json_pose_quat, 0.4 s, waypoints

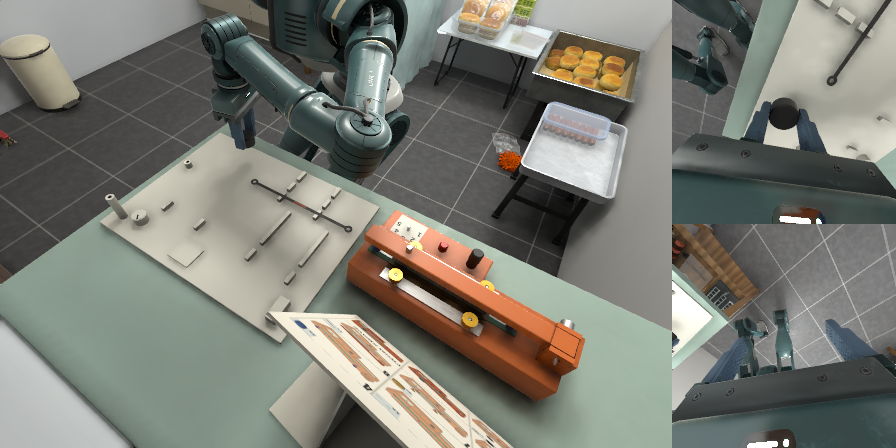R 357 -214 269, 0 0 -100, 0 -100 0, 110. L 333 184 76, 1 -1 -100, 79 61 1, 36. Base. Camera 519 800 561, -36 -50 -79, -83 55 2
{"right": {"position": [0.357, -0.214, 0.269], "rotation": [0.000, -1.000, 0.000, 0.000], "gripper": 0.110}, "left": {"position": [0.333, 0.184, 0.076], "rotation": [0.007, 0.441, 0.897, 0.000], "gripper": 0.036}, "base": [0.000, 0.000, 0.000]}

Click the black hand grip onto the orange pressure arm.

{"left": {"position": [0.307, 0.319, 0.129], "rotation": [0.007, 0.450, 0.893, 0.000], "gripper": 0.000}}
